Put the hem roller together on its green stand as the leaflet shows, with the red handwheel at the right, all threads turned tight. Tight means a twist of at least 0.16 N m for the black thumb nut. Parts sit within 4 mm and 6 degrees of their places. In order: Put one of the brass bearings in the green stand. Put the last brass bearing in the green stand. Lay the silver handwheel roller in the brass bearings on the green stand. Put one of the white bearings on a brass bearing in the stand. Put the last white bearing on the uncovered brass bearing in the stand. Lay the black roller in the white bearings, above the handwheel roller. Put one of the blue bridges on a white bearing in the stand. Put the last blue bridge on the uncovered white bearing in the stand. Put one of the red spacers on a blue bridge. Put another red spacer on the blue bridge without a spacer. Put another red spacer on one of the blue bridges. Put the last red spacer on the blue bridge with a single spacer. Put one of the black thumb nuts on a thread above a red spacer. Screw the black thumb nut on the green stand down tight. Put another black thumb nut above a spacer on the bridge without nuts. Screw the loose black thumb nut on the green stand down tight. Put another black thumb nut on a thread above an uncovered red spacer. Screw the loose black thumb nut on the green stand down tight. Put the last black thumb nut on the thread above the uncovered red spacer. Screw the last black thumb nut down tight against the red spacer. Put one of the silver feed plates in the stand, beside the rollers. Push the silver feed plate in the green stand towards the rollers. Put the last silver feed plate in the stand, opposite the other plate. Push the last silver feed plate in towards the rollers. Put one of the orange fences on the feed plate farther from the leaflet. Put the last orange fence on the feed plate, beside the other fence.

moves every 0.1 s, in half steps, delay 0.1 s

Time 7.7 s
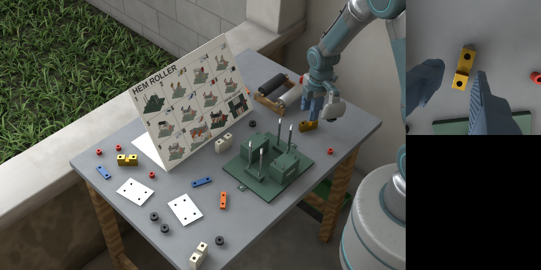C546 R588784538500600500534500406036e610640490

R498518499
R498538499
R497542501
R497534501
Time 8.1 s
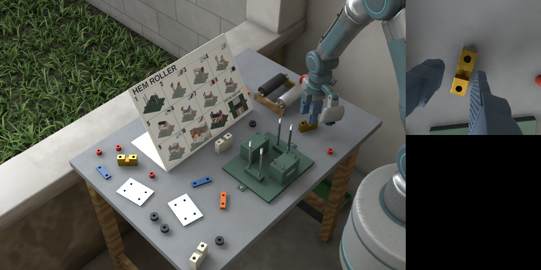C546 R588789539500600500534499406036e609643493

R500524500
R500518500
R500510500
hold
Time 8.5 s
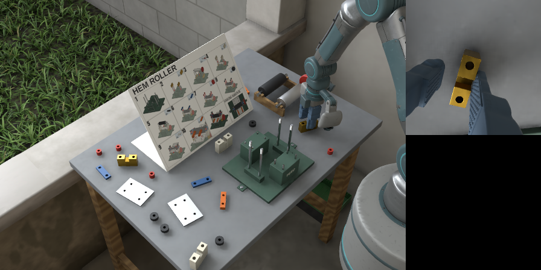C546 R588794539500600500534500406036e607647497

hold
R501498498500498500464
hold
hold
hold
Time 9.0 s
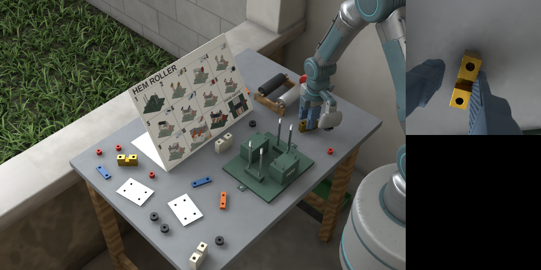C546 R588795539500600500534500406030e607647498

hold
hold
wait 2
R496466494502514501500
R490432486502528501500
